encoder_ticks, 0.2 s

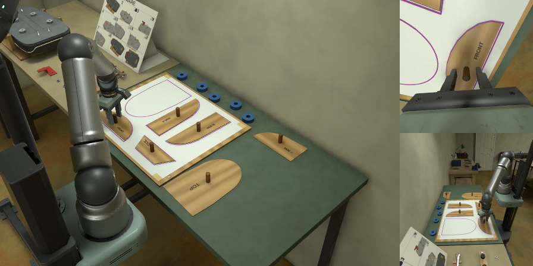R joints -63 41 -10 97 10 42 115, 346 452 38, 0 0 -100, -92 -39 0, 44. Torso joints 509. Base. Camera -247 -821 1119, 48 59 -65, 76 -65 -3
1327,2516,1932,3155,2162,2530,3356,44,509,0,0,2048

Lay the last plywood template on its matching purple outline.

1325,2478,1924,3158,2155,2565,3357,44,510,0,0,2048
